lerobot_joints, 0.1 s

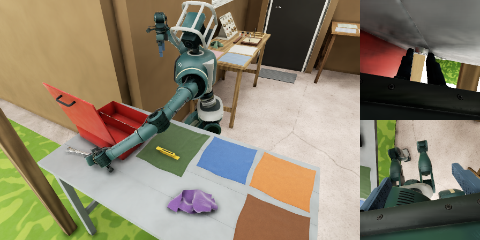R joints 116 38 -60 119 -45 115 -82, 252 -140 350, 0 0 -100, 0 -100 0, 110. L joints 74 64 -104 44 -6 59 -102, 570 492 19, 60 -61 -51, 71 70 -1, 24. Torso joints 360. Base. Camera 47 1251 833, 6 -80 -60, -100 -5 -2
{"right_j1.pos": 116.4, "right_j2.pos": 37.7, "right_j3.pos": -59.9, "right_j4.pos": 119.2, "right_j5.pos": -44.9, "right_j6.pos": 115.2, "right_j7.pos": -82.0, "right_grip.pos": 100, "left_j1.pos": 73.8, "left_j2.pos": 63.5, "left_j3.pos": -104.1, "left_j4.pos": 44.0, "left_j5.pos": -6.2, "left_j6.pos": 59.5, "left_j7.pos": -102.1, "left_grip.pos": 22, "t1.pos": 360.0, "forward.pos": 0.0, "left.pos": 0.0, "turn_left.pos": 0.0}

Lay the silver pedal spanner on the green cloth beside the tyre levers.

{"right_j1.pos": 116.4, "right_j2.pos": 37.8, "right_j3.pos": -59.8, "right_j4.pos": 119.2, "right_j5.pos": -44.9, "right_j6.pos": 115.2, "right_j7.pos": -82.0, "right_grip.pos": 100, "left_j1.pos": 73.8, "left_j2.pos": 66.5, "left_j3.pos": -103.8, "left_j4.pos": 45.6, "left_j5.pos": -6.7, "left_j6.pos": 60.7, "left_j7.pos": -102.6, "left_grip.pos": 0, "t1.pos": 360.0, "forward.pos": 0.0, "left.pos": 0.0, "turn_left.pos": 0.0}
